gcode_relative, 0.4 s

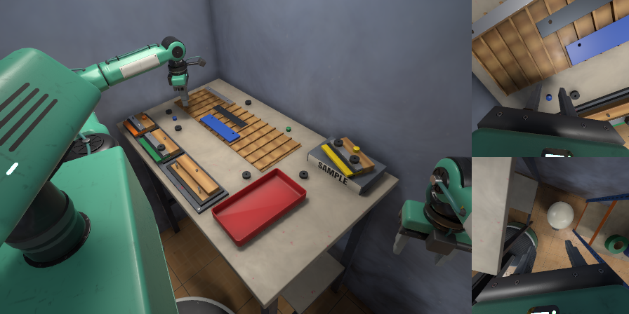R 604 -151 119, 0 -1 -100, 70 -71 1, 61. L 359 715 80, 0 0 -100, -35 -94 0, 35. Base. Camera 216 -269 652, 23 69 -68, 92 -39 -9

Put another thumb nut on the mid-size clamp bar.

T2 G91 G1 X119.2 Y-18.6 Z0.4 A0.3 B-0.2 C26.5 S34.7
